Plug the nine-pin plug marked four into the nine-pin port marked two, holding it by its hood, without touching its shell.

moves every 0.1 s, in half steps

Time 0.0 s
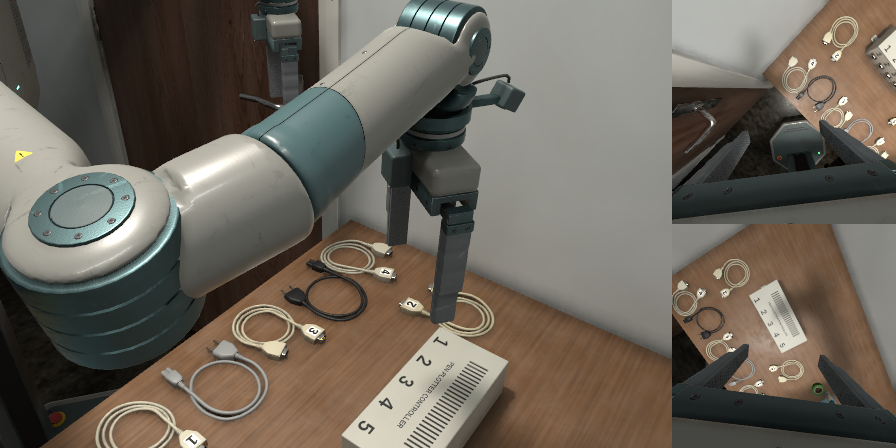C535 R522613382500600500527500404128e464560322 L475616501500600500527500404128e437496558

R498498501500500500497 L498498501
R495502509500502500500 L490492499e500506508
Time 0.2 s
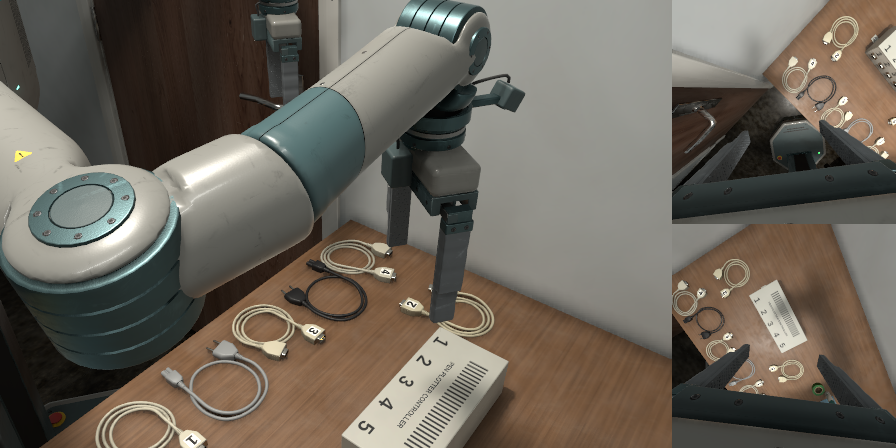C535 R522613382500600500527500404125e463560322 L475616501500600500527500404128e437496558

R496510524501504498494 L478482498e494510521
R494522546499508496500 L460466495e484500527
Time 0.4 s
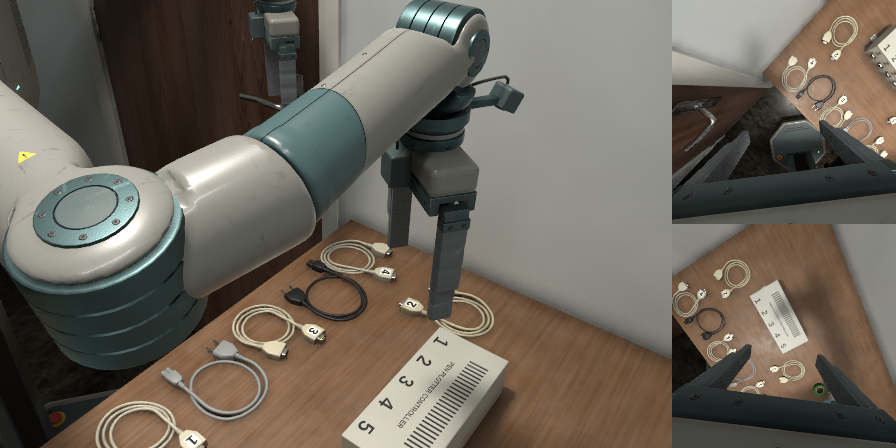C535 R522614383500600500526500403119e464560322 L474614501500600500527500404128e437497559

R491536570500510494492 L443450495
R488548596500514492500 L430438491
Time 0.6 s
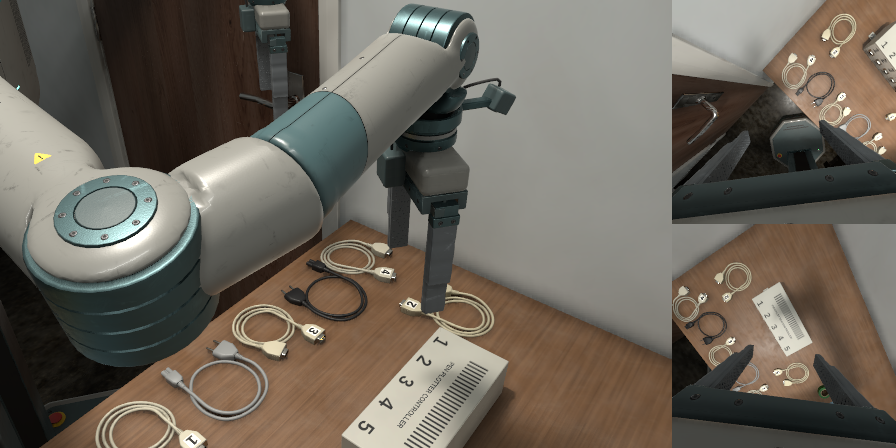C535 R522617389502600500523499403111e465562324 L469611500500600500527500404128e435496561

R488560615503518490491 L422430489
R486568627503520490500 L420432489
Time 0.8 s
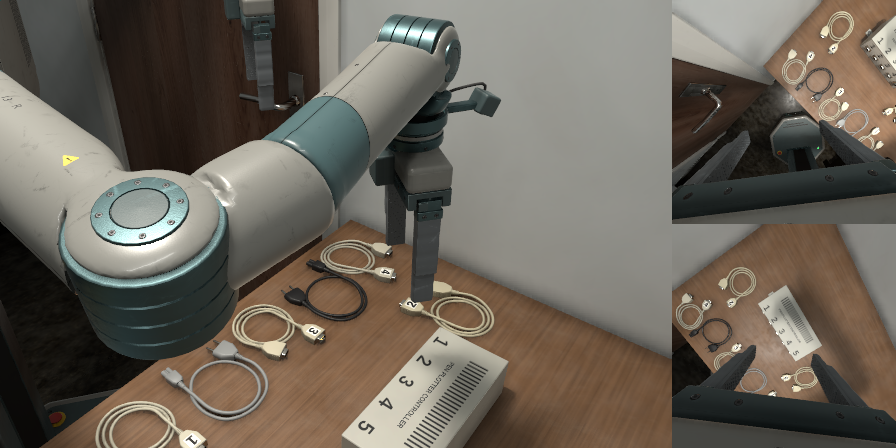C535 R521622397504600500518499402102e468564328 L464605499500600500527500404128e431492562

R487572633503522488492 L425436488
R486574635501522488500 L438448492
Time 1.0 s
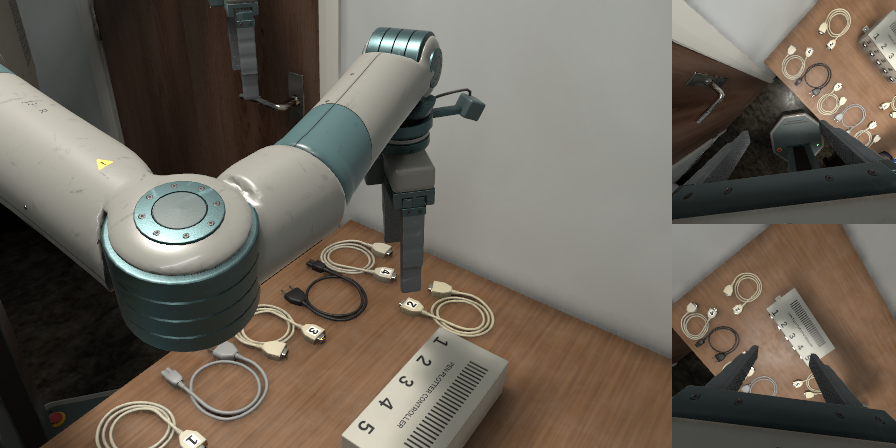C535 R520628408507600500512499401094e472568333 L458600498500600500527500404128e427488563

R486572635501522488491 L452460495e470470502
R486572635501522488500 L466472497
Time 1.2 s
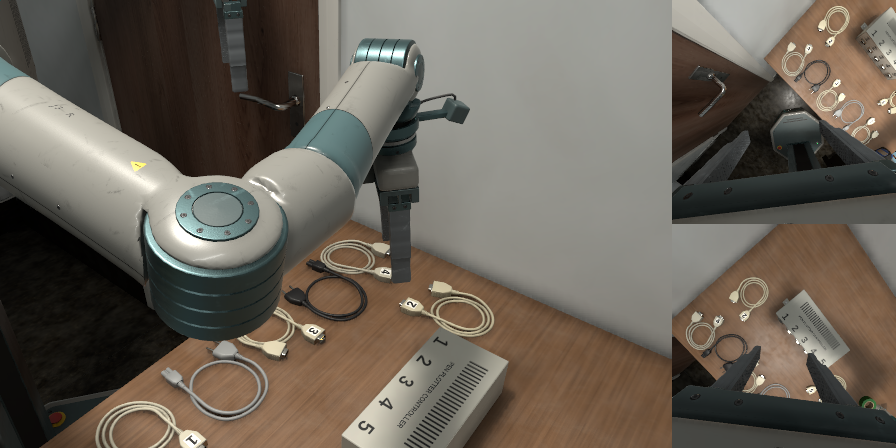C535 R520634418510600500506499400085e476573340 L454597498500600500527500404128e425485563

R486572637501522488492 L478482498
R486572637501522488500
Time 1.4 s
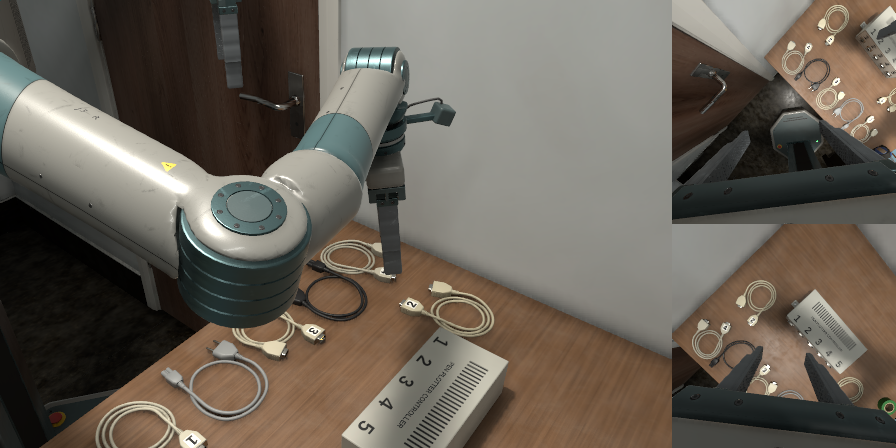C535 R519639428513599499500499400077e479577348 L453596498500600500527500404128e423483563

R486574635501520488492 L492494500
R486572635501520488500
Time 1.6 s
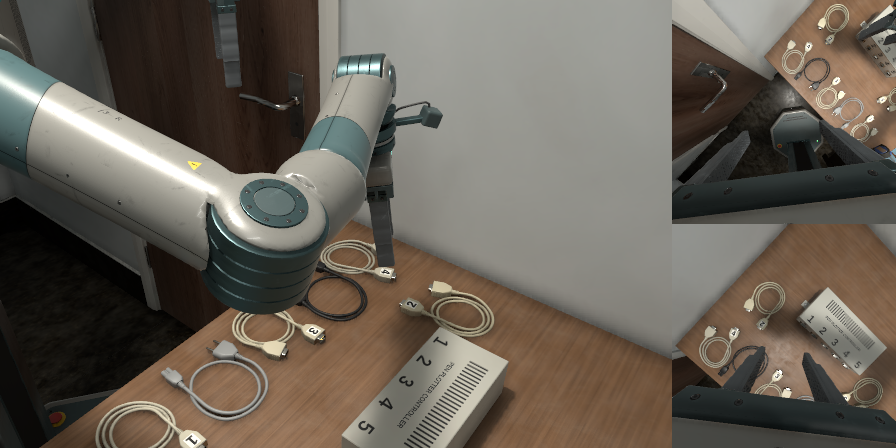C535 R518645439516599498494499400069e482582357 L453596498500600500527500404128e423483563

R486574635499520487491
R486572635499522487500
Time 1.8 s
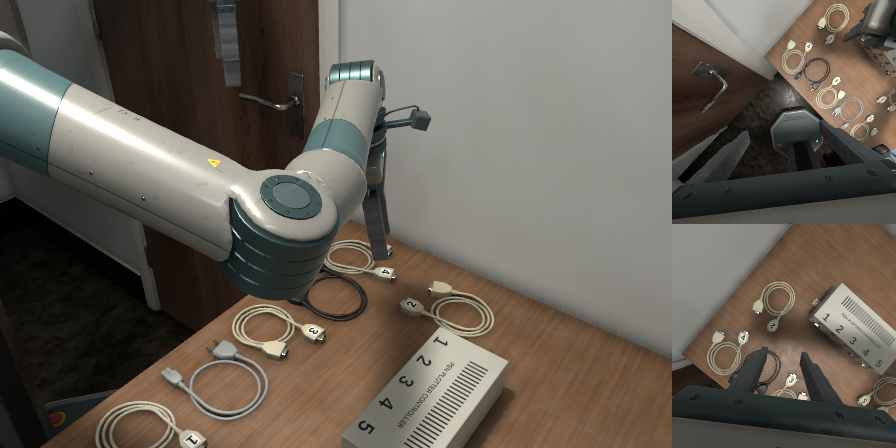C535 R517651449518598497489499401060e484586366 L453596498500600500527500404128e423483563

R486572635499522487491
R485574631499522487500
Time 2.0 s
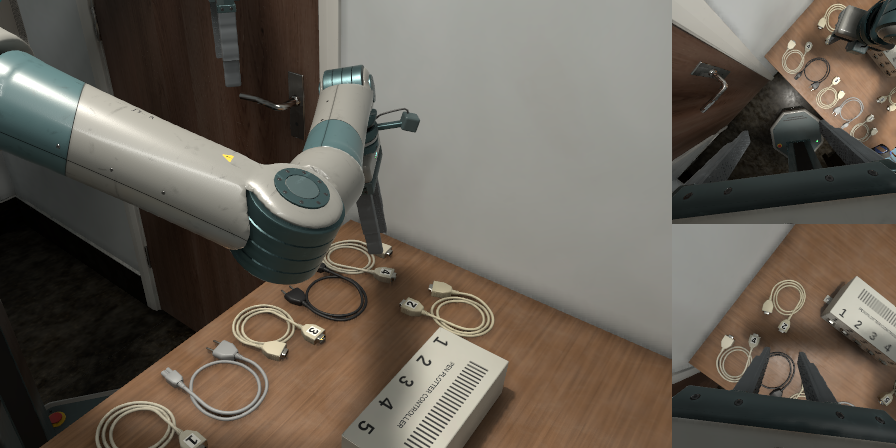C535 R516657460521598495483499402051e485590377 L452596498500600500527500404128e423483563

R488576629499522487497
R492586614501518490500
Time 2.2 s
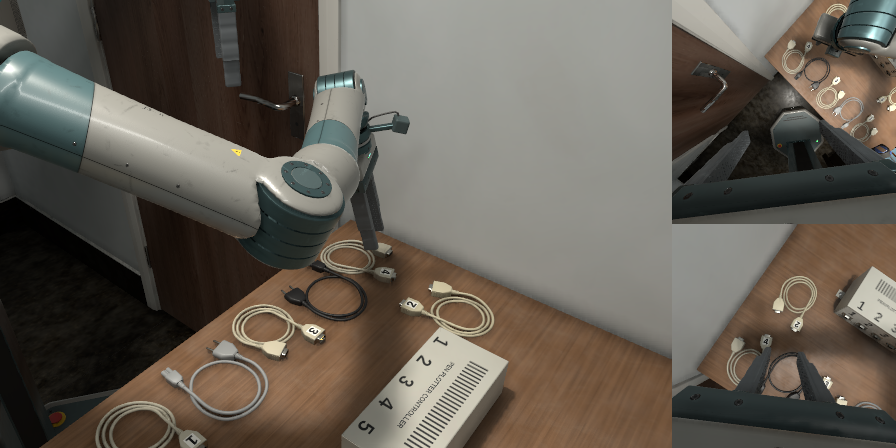C535 R516663469524597493477499403048e485594388 L452596498500600500527500404128e423483563

R502598592500516492500
R511600559
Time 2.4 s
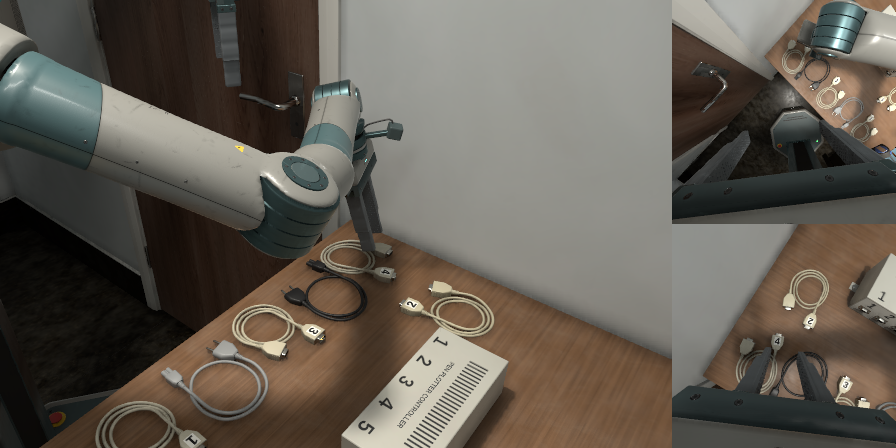C535 R516671477525597492472499404048e484598397 L452596498500600500527500404128e423483563

R514592531501506496500
R514570508
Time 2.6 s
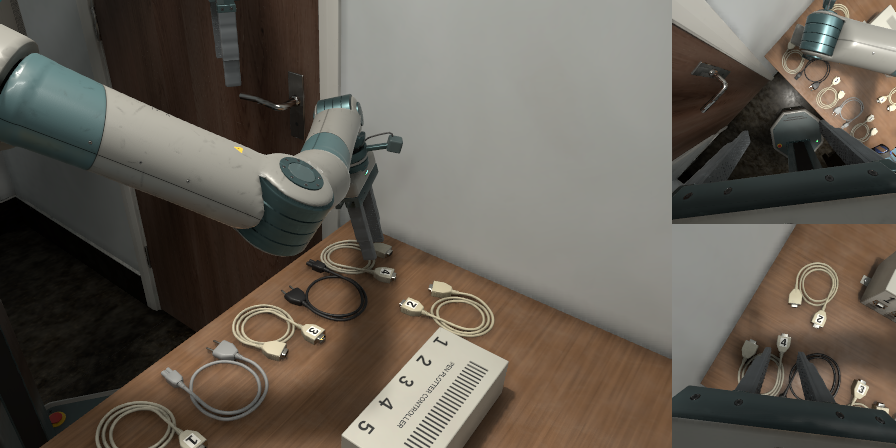C535 R517678480525596491471499404048e482601402 L452596498500600500527500404128e423483563

R511546499
R505526495
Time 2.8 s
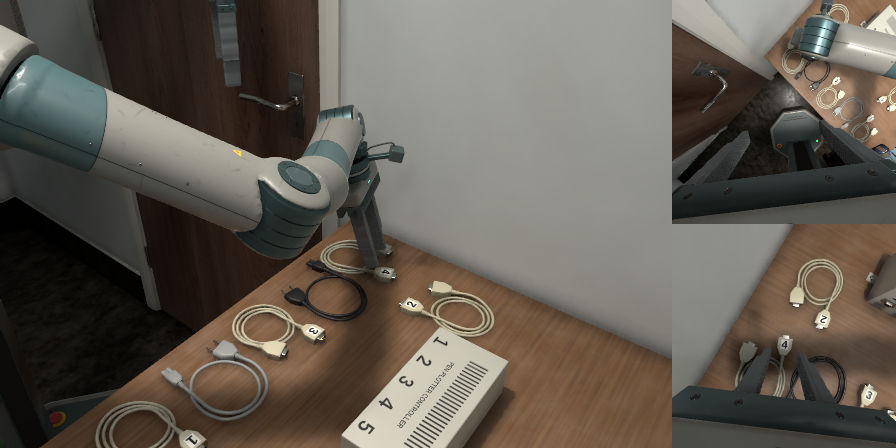C535 R518682479526596492471499404048e481603403 L452596498500600500527500404128e423483563

R502512499
hold
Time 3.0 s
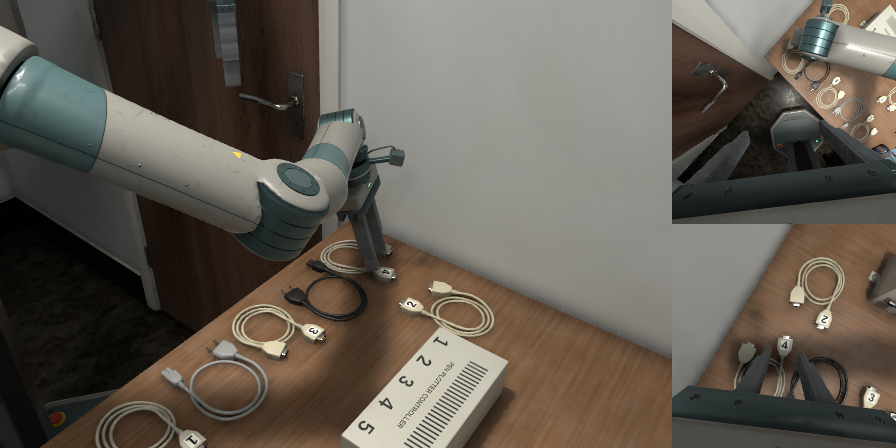C535 R518683479526596492471500404048e480604403 L452596498500600500527500404128e423483563

hold
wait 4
R497496497 L494498498
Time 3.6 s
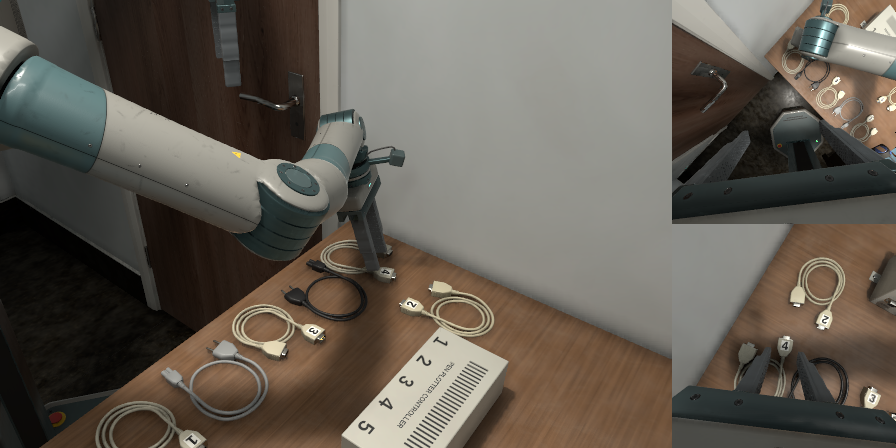C535 R518683479526596492471500404048e480604403 L452596498500600500527500404128e423483563

hold
R497496497
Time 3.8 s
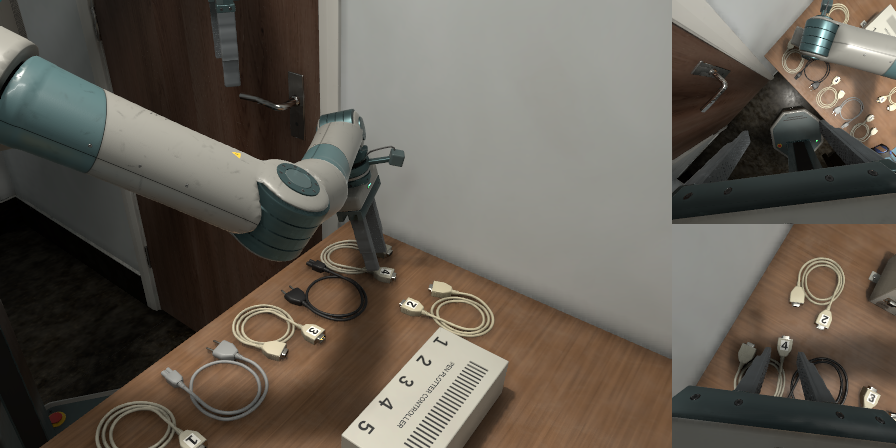C535 R518683479526596492471500404048e480604403 L452596498500600500527500404128e423483563

hold
L499498498
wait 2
R503512497
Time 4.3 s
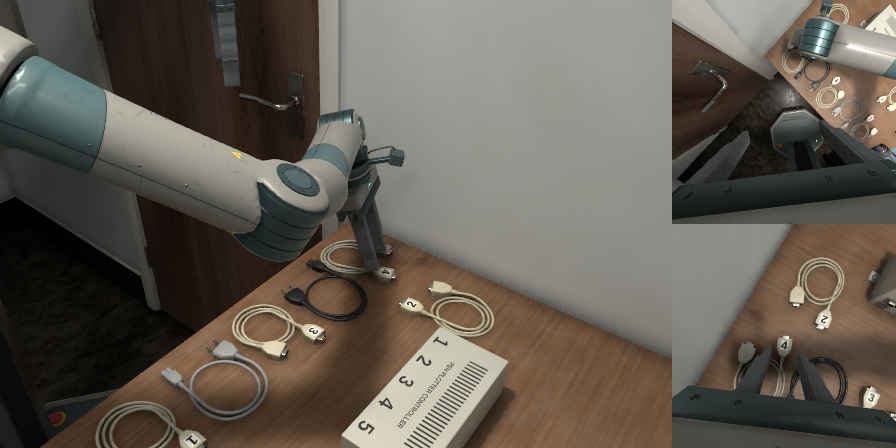C535 R518683479526596492471500404048e480604403 L452595498500600500527500404128e423483563

R507526496501502498500
R512540495e486522513
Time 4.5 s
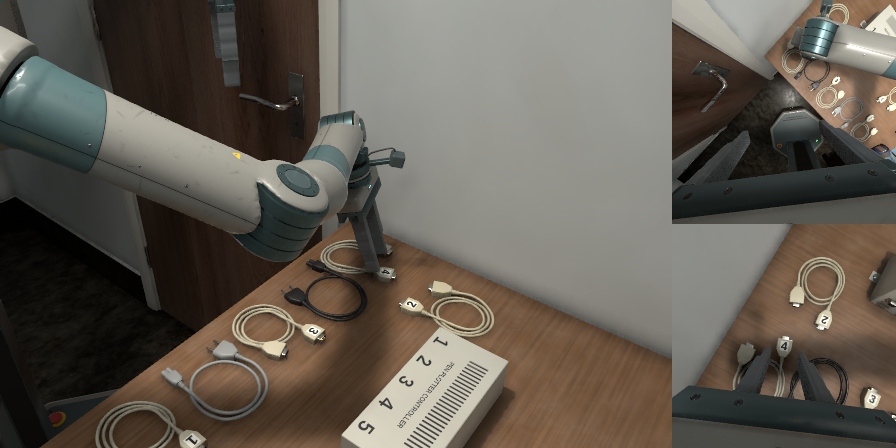C535 R519684479526596492471500404048e480604403 L452595498500600500527500404128e423483563

R511542497
R509536496500502500500
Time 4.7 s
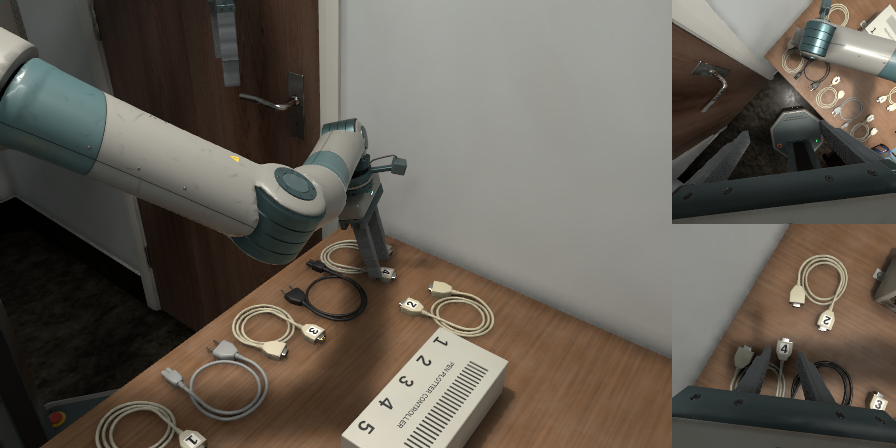C535 R520688479526596492470500405048e479606404 L452595498500600500527500404128e423483563

R505524497
hold
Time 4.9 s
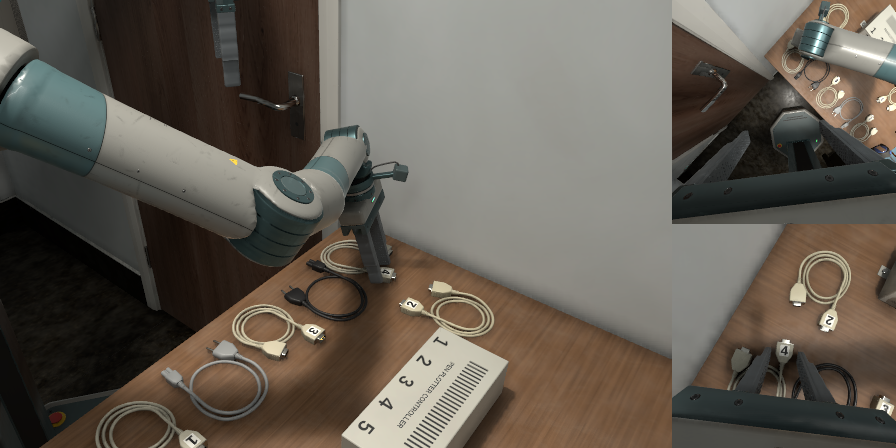C535 R521690478526596492470500405048e478607405 L452595498500600500527500404128e423483563

R501504498
hold
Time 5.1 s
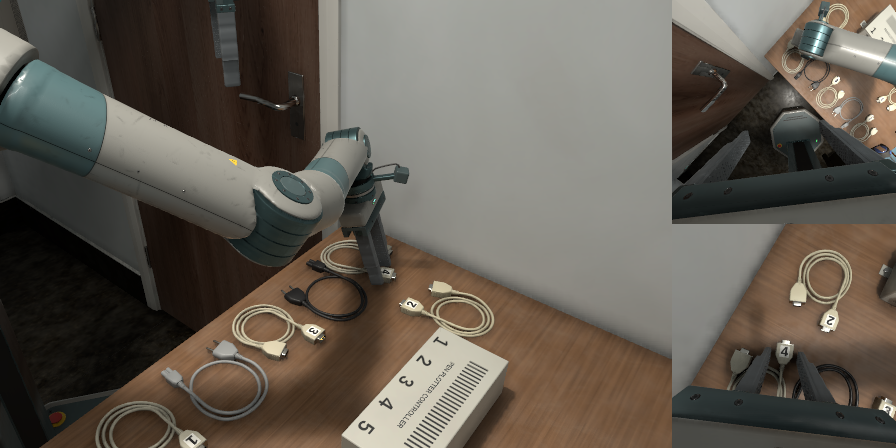C535 R521691478526596492469500405048e478607405 L452595498500600500527500404128e423483563

R499500498500500500492
hold
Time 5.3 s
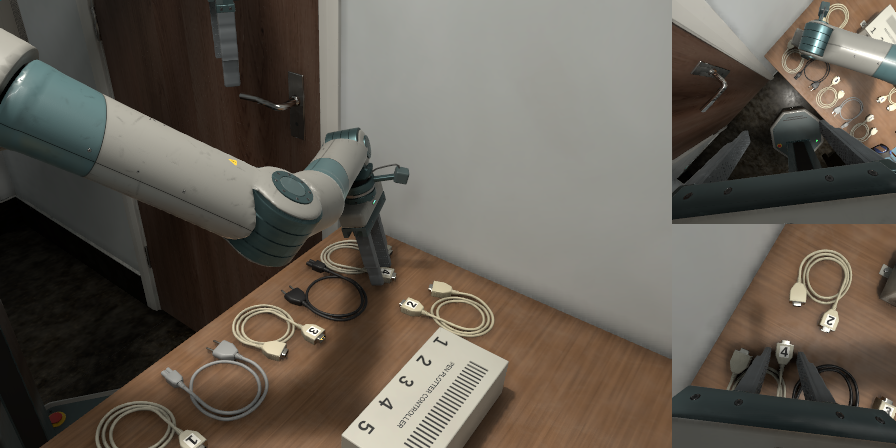C535 R521691478526596492469500405040e478607405 L452595498500600500527500404128e423483563

hold
hold
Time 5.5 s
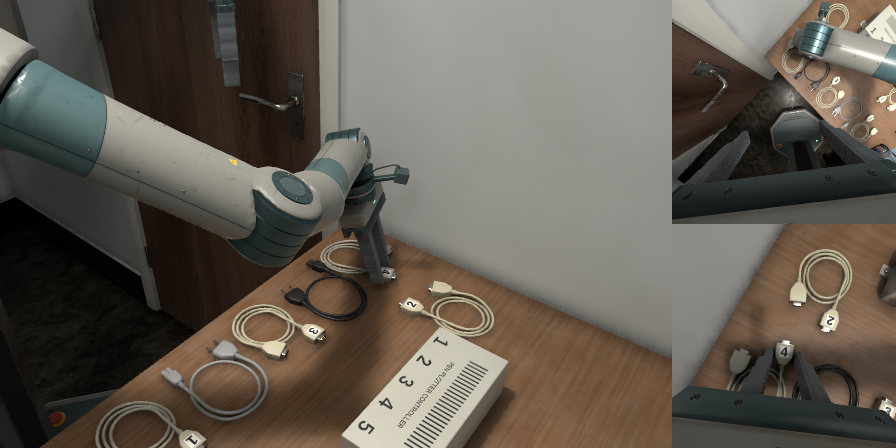C535 R521691478526596491469500405040e478607405 L452595498500600500527500404128e423483563

R498498499501500498478
hold
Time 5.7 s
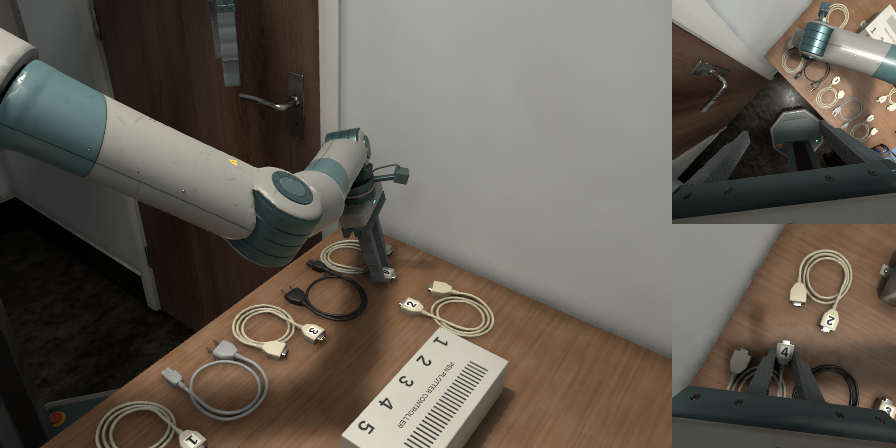C535 R521691478526596492469500405030e478607405 L452595498500600500527500404128e423483563

hold
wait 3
R500484500499500502500
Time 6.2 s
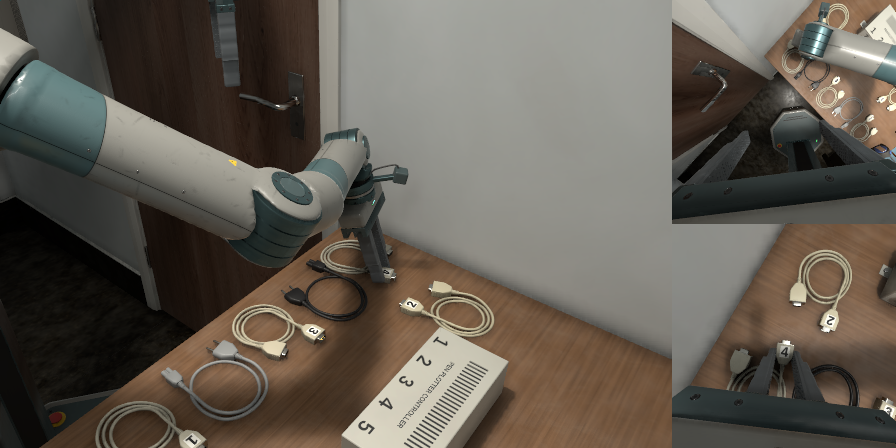C535 R521691478527596492469500405030e478607405 L452595498500600500527500404128e423483563

R500468500499502502500
R499438498
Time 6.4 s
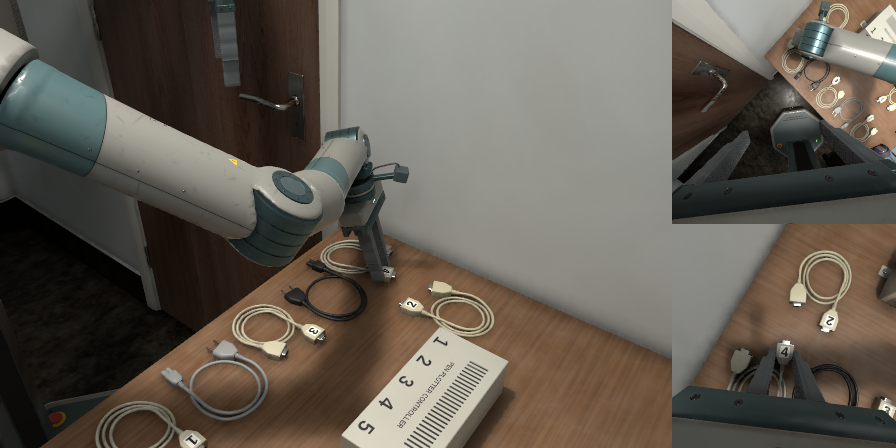C535 R521690478526596492469500405030e478607405 L452595498500600500527500404128e423483563

R498414491500506500500
R496388482500510500500
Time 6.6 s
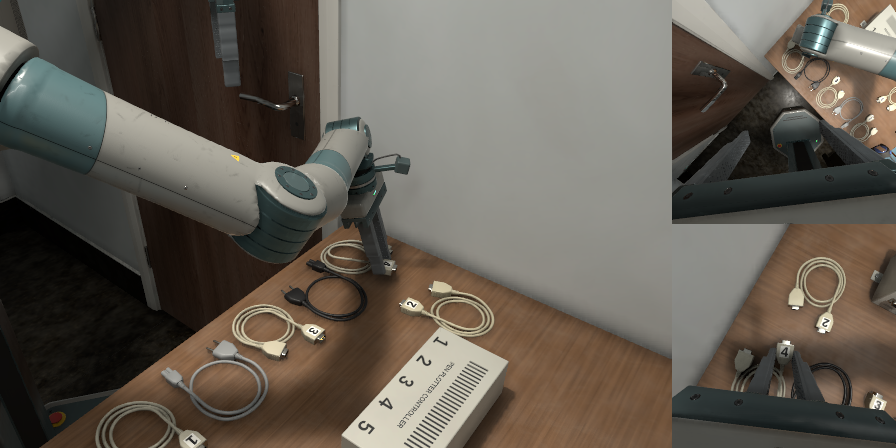C535 R521684478526596491468500405030e480604403 L452596498500600500527500404128e423483563

R497374474500514500500
R498376468499518502500e526454474
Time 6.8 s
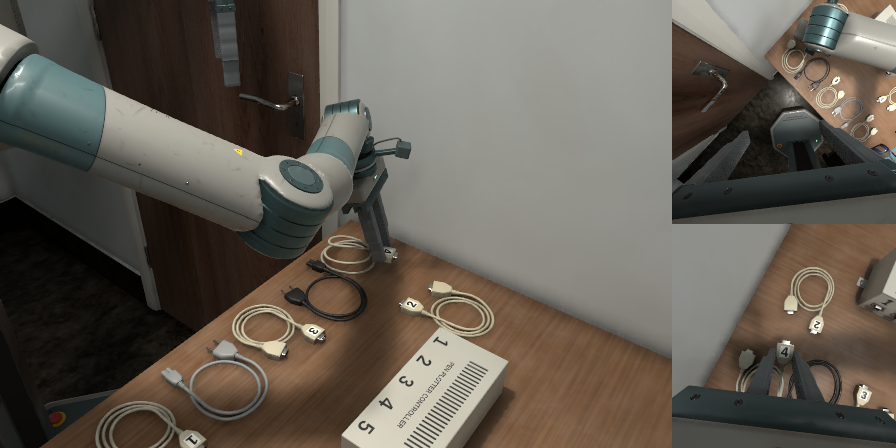C535 R521675477526596491465500406030e482601401 L452595498500600500527500404128e423483563

R497392466498518501500e520462479
R496418470498516501500
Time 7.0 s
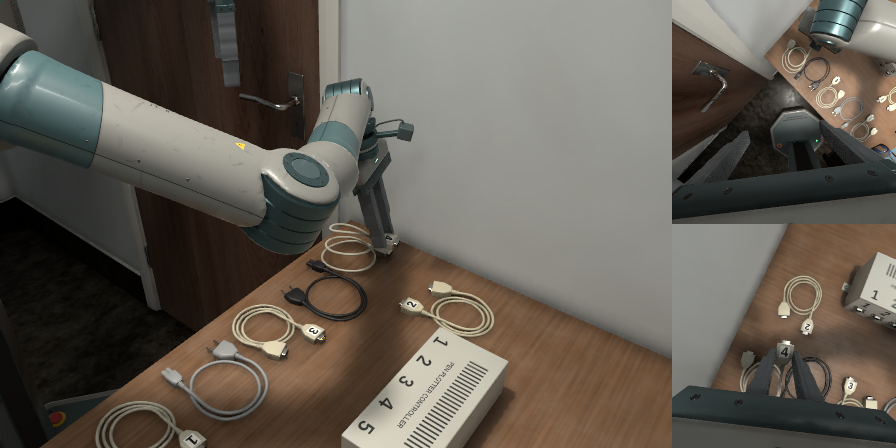C535 R521666474525596490461500408030e484597398 L452596498500600500527500404128e423483563

R496442476498512499500
R497466487
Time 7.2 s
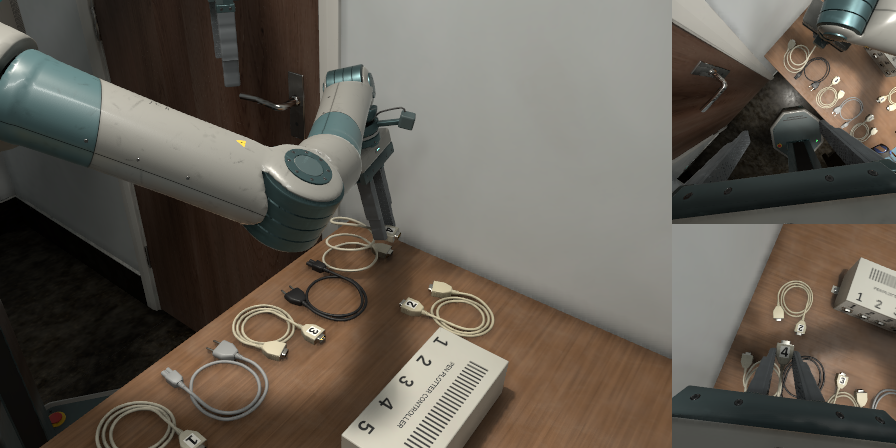C535 R521661472525596488457500410030e485595397 L452595498500600500527500404128e423483563

hold
hold
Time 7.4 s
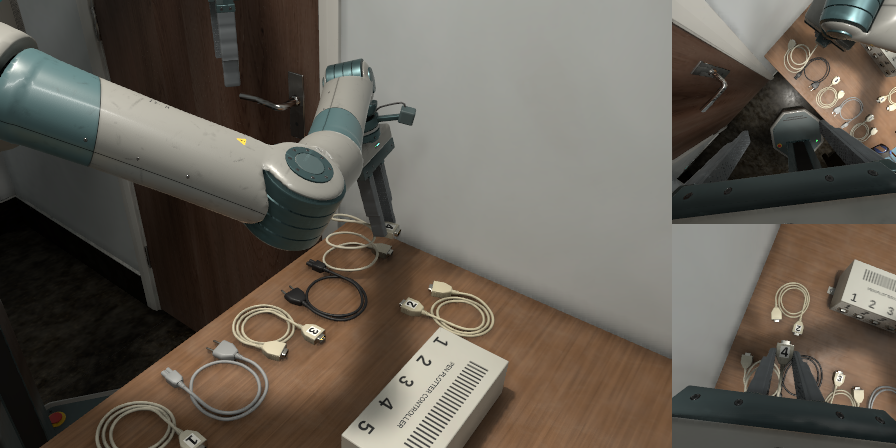C535 R521659471525596487456500410030e485595397 L452595498500600500527500404128e422483563

hold
hold
R496498484500502500500
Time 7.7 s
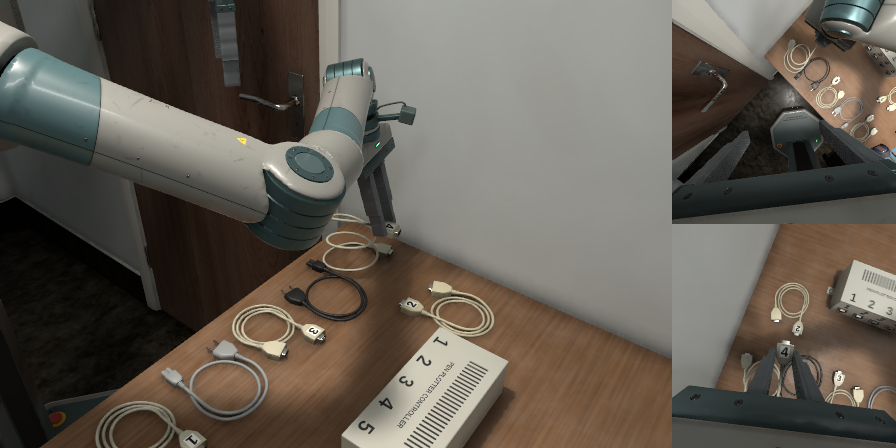C535 R521659471525596487456500410030e485595397 L452595498500600500527500404128e422483563

R493496465500504500500
R489496435500508500500
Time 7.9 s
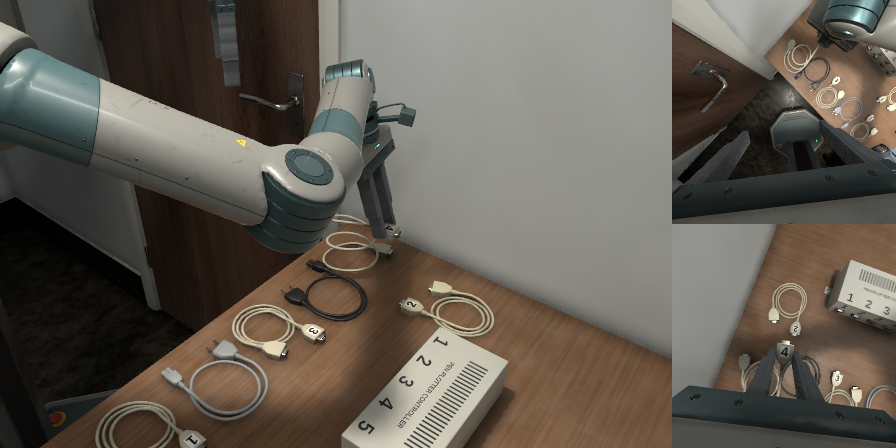C535 R520659469525596487455500411030e485595395 L452595498500600500527500404128e423483563

R485496409500510500500
R480498381500514500500
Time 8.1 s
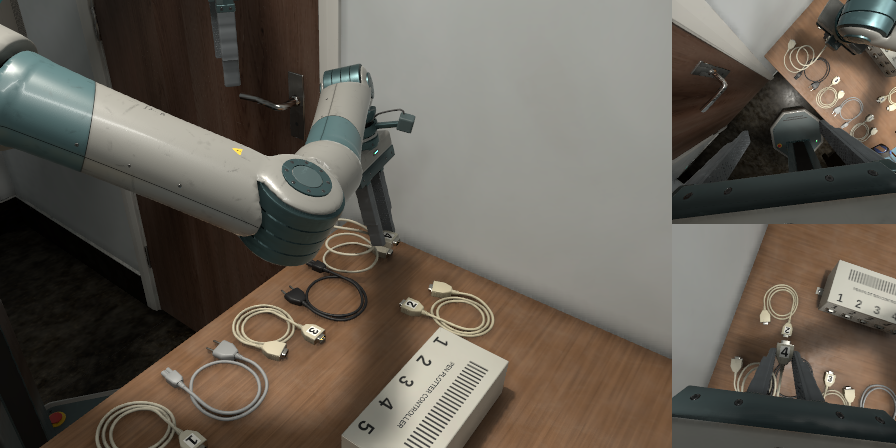C535 R519659462525596486452500412030e485595390 L452595498500600500527500404128e422483563

R479498362500516500500
R478500351500518500500e470502366
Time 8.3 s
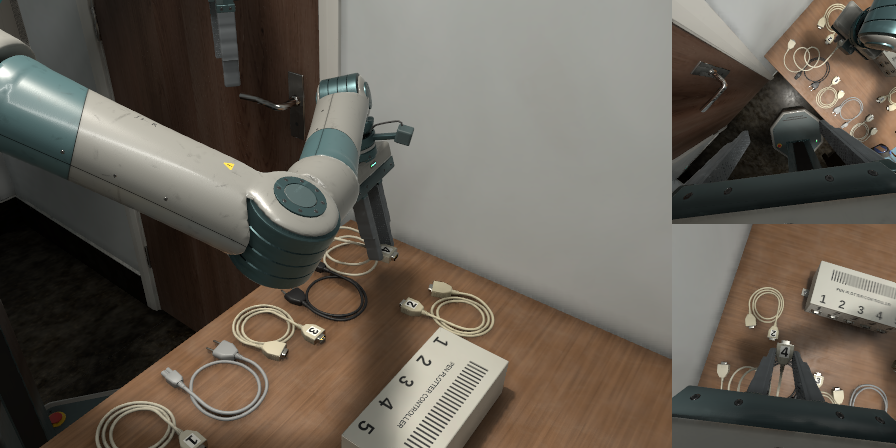C535 R518659451524596486449500414030e484595380 L452595498500600500527500404128e422483563

R477506347499518502500e463502368
R480524352499518502500
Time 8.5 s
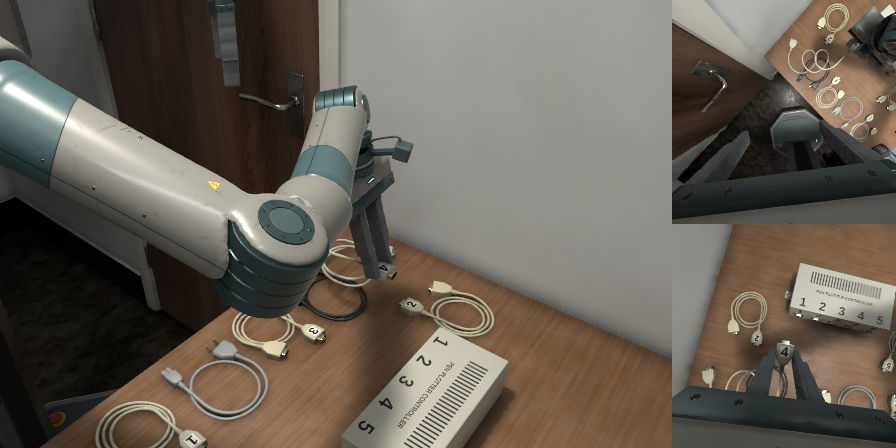C535 R516659439523596485445500417030e481595369 L452595497500600500527500404128e423483563

R486546360499516502500
R495578389500512500500
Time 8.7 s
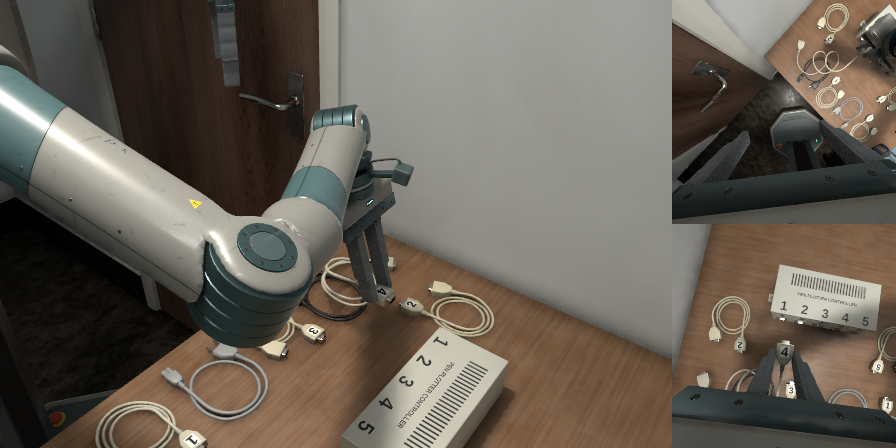C535 R515663428522596484441500419030e477595360 L452595497500600500527500404128e423483563

R503602418500508500500 L498498501
R509610451
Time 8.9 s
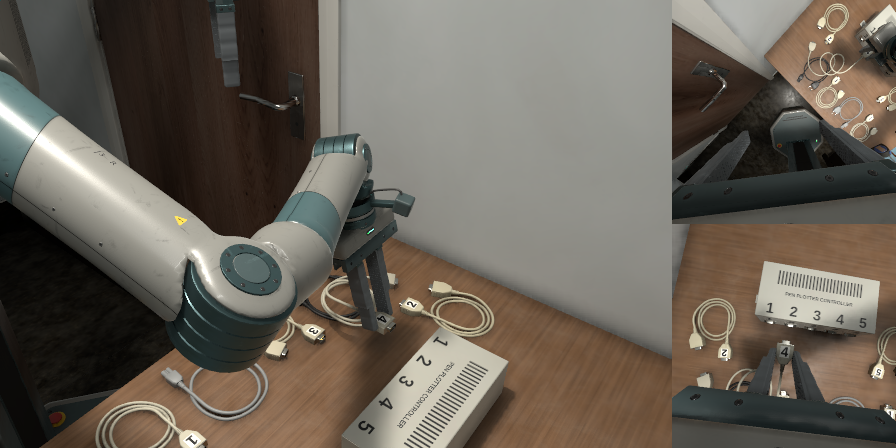C535 R516671422522596483439500421030e474597354 L452595497500600500527500404128e423483563

R512602470
R513578481
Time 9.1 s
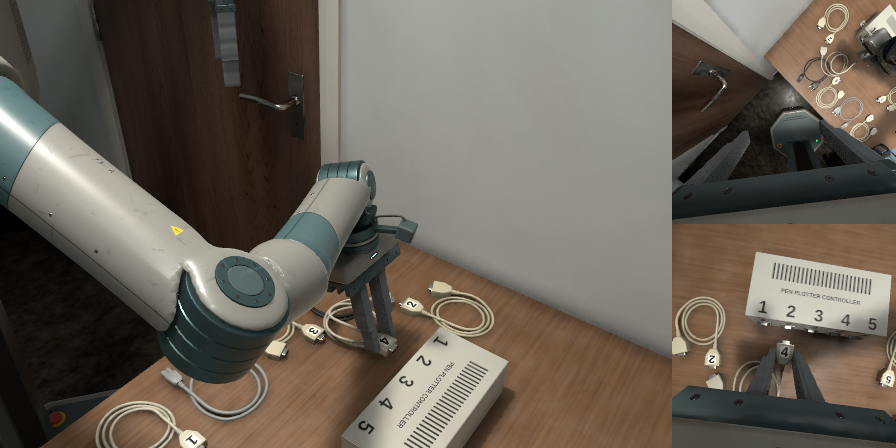C535 R517680420521596483439500421030e472600353 L452595497500600500527500404128e423483563

R514552485
R513528489
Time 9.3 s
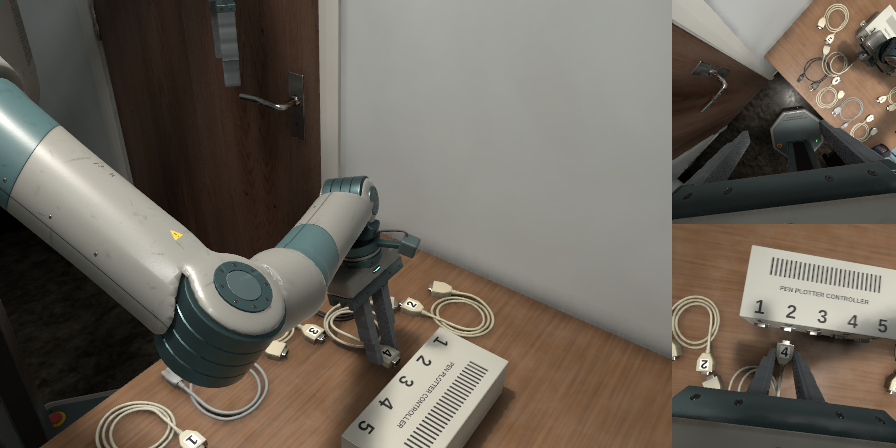C535 R518684418522596483439500421030e471602353 L452595497500600500527500404128e423483563

R510512492
hold
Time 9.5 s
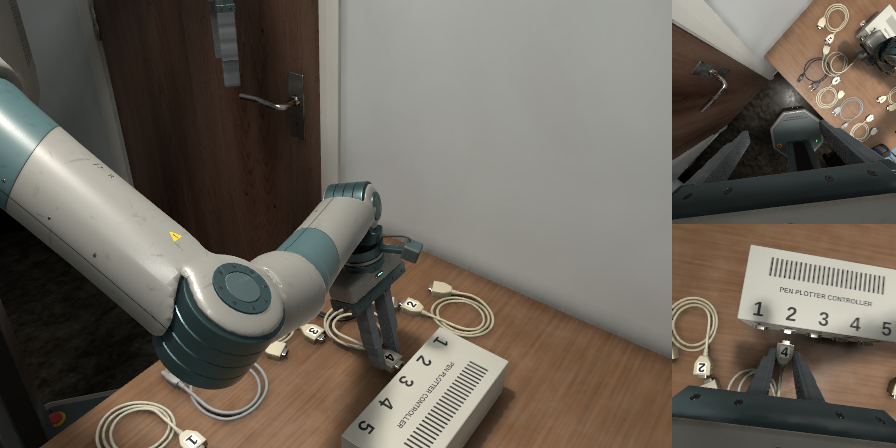C535 R519685418522596483439500421030e471602353 L452595497500600500527500404128e423483563

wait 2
R498496499
hold
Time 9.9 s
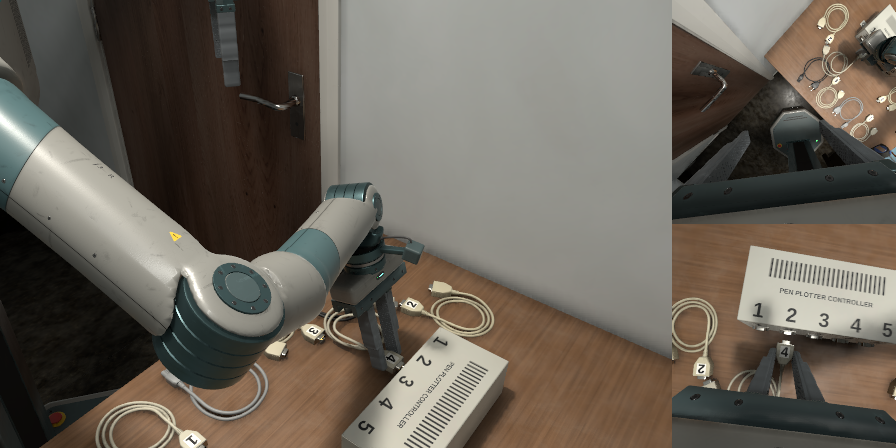C535 R519685417522596483439500421030e471602353 L452595497500600500527500404128e423483563

hold
hold
hold
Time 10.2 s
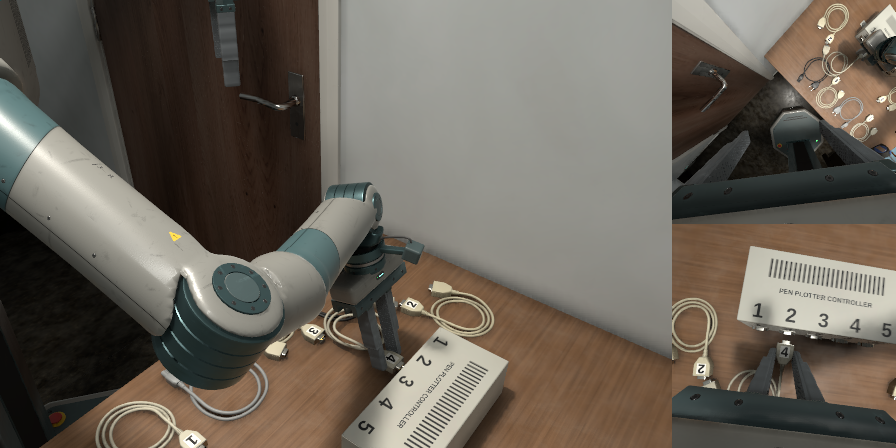C535 R519685417522596483439500421030e471602353 L452595497500600500527500404128e423483563

R497498503
hold
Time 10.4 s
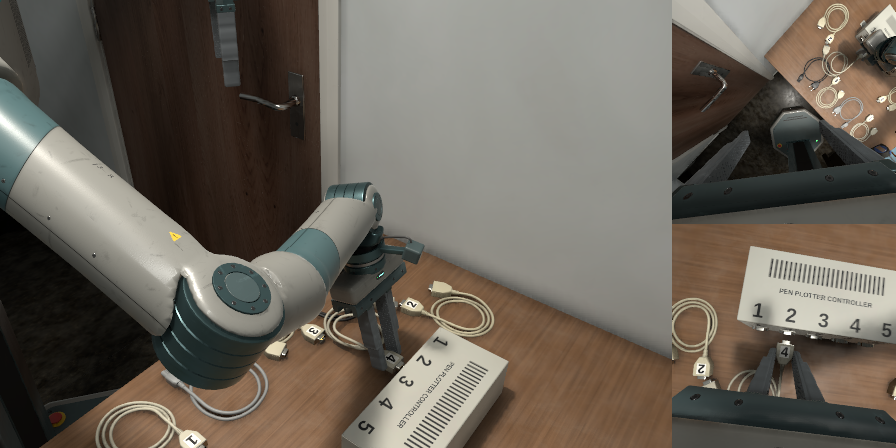C535 R519685417522596483439500421030e471602353 L452595497500600500527500404128e423483563

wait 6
R500496500
R501496496498502499500
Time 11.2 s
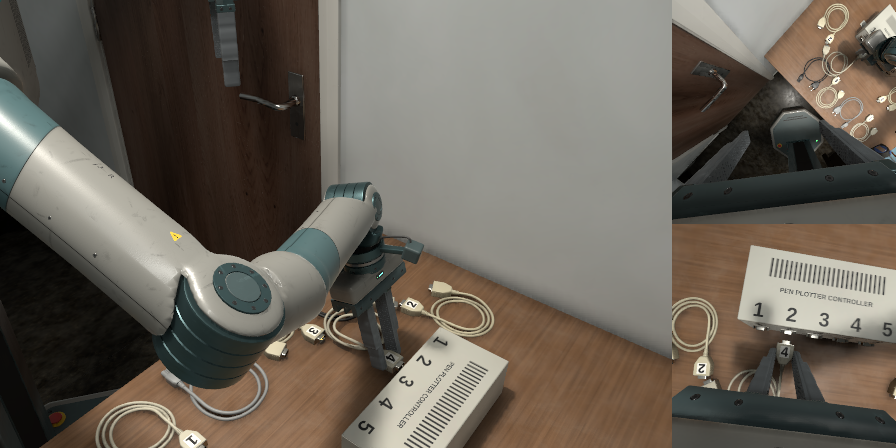C535 R519685418522596483439500421030e471602353 L452595497500600500527500404128e423483563

R503496495
R506496493
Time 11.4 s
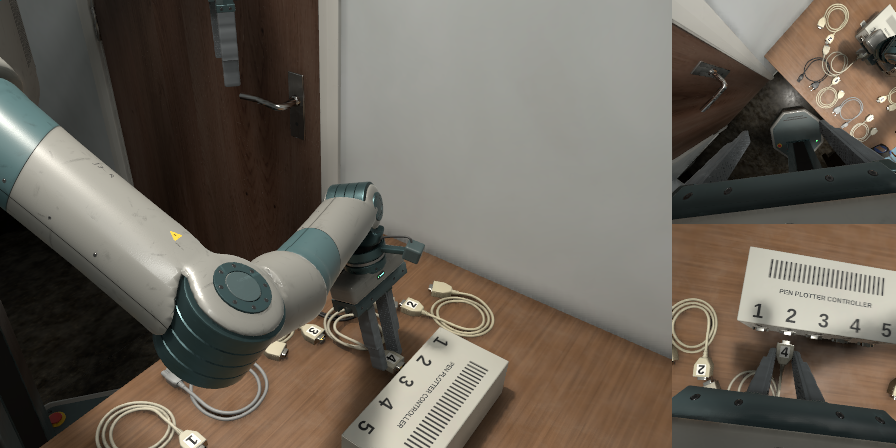C535 R520685417522596483439500421030e471602353 L452595497500600500527500404128e423483563

R506496493
R505496495501500498500
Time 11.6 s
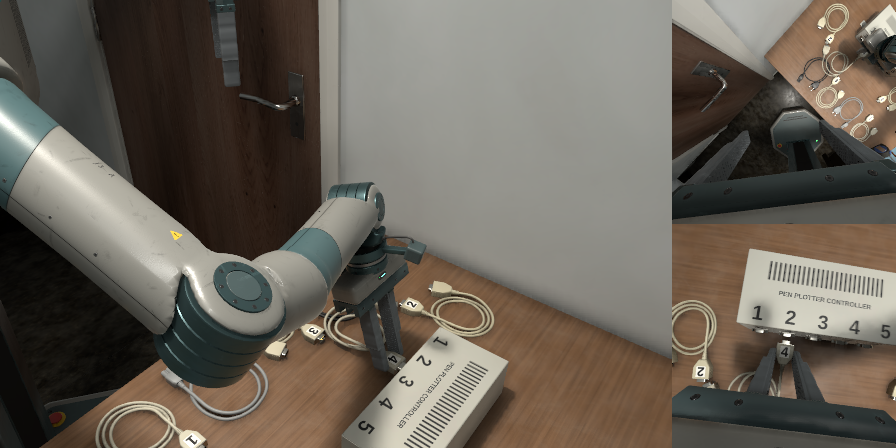C535 R520685417522596482438499421030e471602353 L452595497500600500527500404128e423483563

R505496495
hold
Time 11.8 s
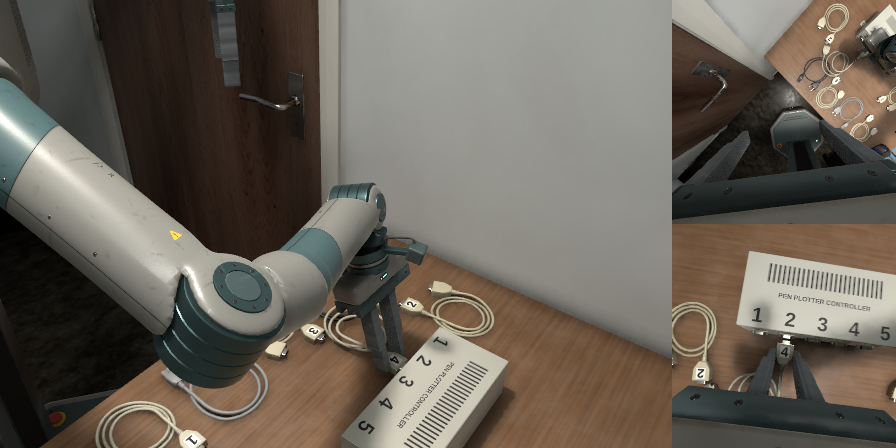C535 R521685416522596483438500421030e471601353 L452595497500600500527500404128e423483563

R503498495
R505498495
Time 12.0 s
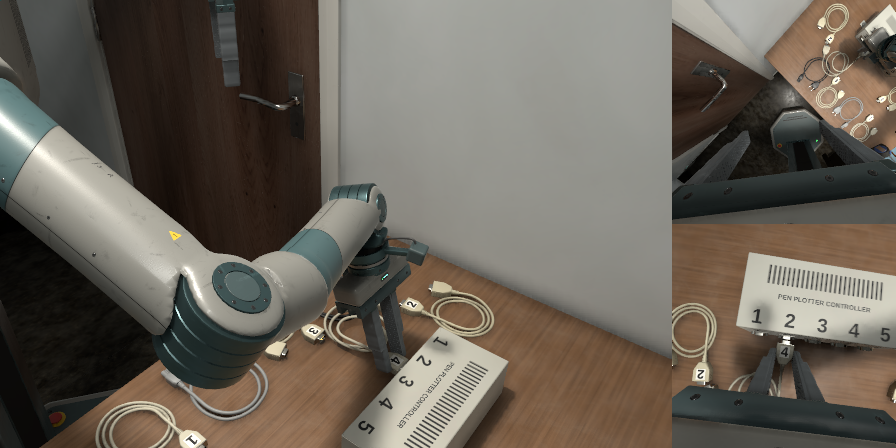C535 R521685416522596483438500421030e471601353 L452595497500600500527500404128e423483563

R506498493
R508496494
